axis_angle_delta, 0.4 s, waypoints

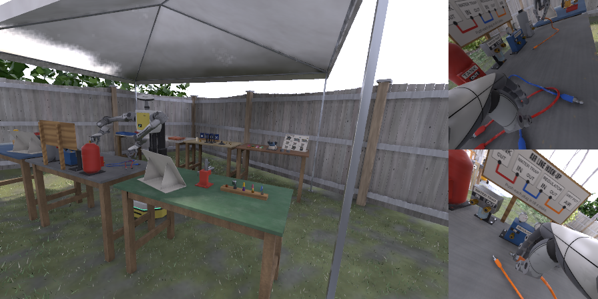R 527 -325 177, 21 6 -98, 97 -10 20, 9, tips 16 38 134, 26 63 135, 6 63 135, -11 45 61. L 439 169 86, -16 -13 -98, -71 71 2, 24, tips 15 -31 134, 26 -71 136, 7 -71 135, -11 -43 71. Base. Camera 1855 1883 586, -90 -40 -19, -41 91 4

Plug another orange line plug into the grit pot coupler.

right position: 1.7 -4.8 7.9; rotation: -0.10 -0.58 -0.81 16.0; gripper: 0.0; thumb: 0.2 2.7 -1.2; index: -0.3 -1.5 -0.6; middle: 0.0 -1.1 -0.5; ring: 0.0 0.2 -0.1
left position: 0.0 0.0 0.0; gripper: 2.4; thumb: 0.0 0.1 0.0; index: 0.0 0.0 0.0; middle: 0.0 0.0 0.0; ring: 0.0 -0.1 0.0
base: 0.0 0.0 0.0
